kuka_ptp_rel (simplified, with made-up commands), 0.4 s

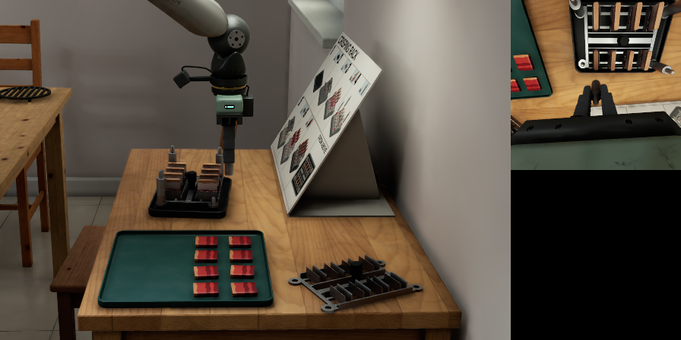R joints 0 46 16 82 -15 53 20, 636 111 112, 1 0 -100, 0 100 0, 15. Torso joints 582. Base. Camera 600 -1338 564, 6 95 -31, 100 -5 2

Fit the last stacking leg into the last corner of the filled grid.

PTP_REL {A1 2.37, A2 -3.27, A3 -0.21, A4 7.51, A5 0.18, A6 -4.29, A7 -1.18}
GRIP(0.0)
